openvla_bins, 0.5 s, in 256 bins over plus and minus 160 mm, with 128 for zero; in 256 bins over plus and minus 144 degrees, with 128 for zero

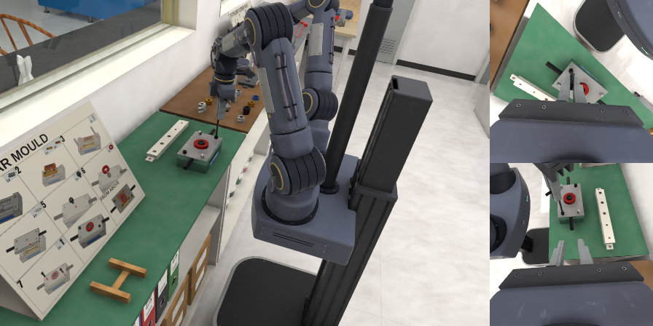R -68 -272 1372, -28 94 -18, -95 -26 15, 25. L -81 -159 1252, -13 82 56, 32 57 -76, 6. Base. Camera 724, 13 -82 -56

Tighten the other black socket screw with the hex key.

128 128 128 128 128 128 58 123 125 130 135 83 97 0 128 128 128
